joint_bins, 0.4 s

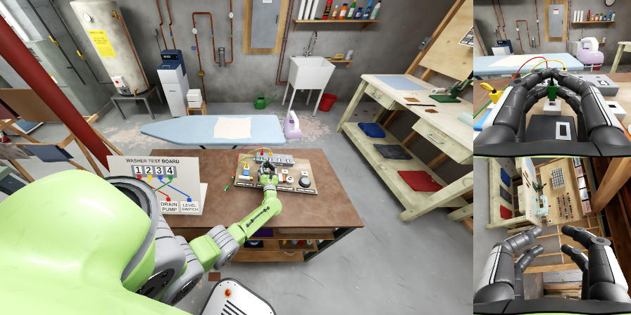R joints 41 -7 92 59 39 -73 22, 579 -538 567, 90 -41 -11, 0 -24 97, 30, tips 18 -23 147, 18 23 147, -18 23 147, -18 -23 147. L joints -19 4 27 44 62 54 3, 702 170 106, 90 43 0, 43 -90 -5, 0, tips 19 4 146, 18 -5 147, -18 -13 145, -18 14 146. Torso joints 766. Base. Head 29 46. Camera 104 37 774, 61 33 -72, 48 -88 0

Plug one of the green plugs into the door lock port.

128 128 128 128 128 128 128 61 128 128 128 128 128 128 128 128 128 128 128 128 135 122 123 136 115 108 154 0 128 128 128 128 128 128 128 128 128 128 128 128 128 128 128 128 128 128
